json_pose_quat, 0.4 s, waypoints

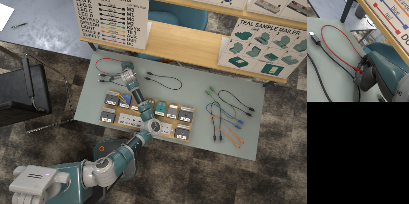R 642 -276 881, -1 0 -100, 99 11 -1, 0, tips 17 35 105, 19 56 108, 7 45 63, -10 42 56, -22 41 51. Base. Camera 201 -413 2155, 16 -1 -99, -12 -99 -1
{"arm": {"position": [0.642, -0.276, 0.881], "rotation": [0.003, -0.666, -0.746, 0.002], "gripper": 0.000, "thumb": [0.017, 0.035, 0.105], "index": [0.019, 0.056, 0.108], "middle": [0.007, 0.045, 0.063], "ring": [-0.010, 0.042, 0.056], "little": [-0.022, 0.041, 0.051]}, "base": [0.000, 0.000, 0.000]}

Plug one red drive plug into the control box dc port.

{"arm": {"position": [0.613, -0.268, 0.884], "rotation": [0.003, -0.465, -0.885, 0.000], "thumb": [0.019, 0.045, 0.100], "index": [0.021, 0.045, 0.102], "ring": [-0.010, 0.043, 0.056], "little": [-0.021, 0.041, 0.052]}}
